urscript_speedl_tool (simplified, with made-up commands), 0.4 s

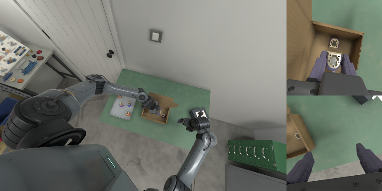R 313 801 101, -3 100 9, 88 7 -47, 94. L 134 880 221, 50 86 -13, -25 0 -97, 35. Base. Camera 986, 0 92 39, 100 0 0

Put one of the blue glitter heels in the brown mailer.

right: speedl(in_tool([0.000, 0.000, 0.000, 0.00, 0.00, 0.00]), a=5)
right: rq_move(0)
left: speedl(in_tool([-0.054, -0.003, 0.140, -0.05, 0.00, 0.08]), a=5)
left: rq_move(187)
set_base([0.000, 0.000, 0.000])
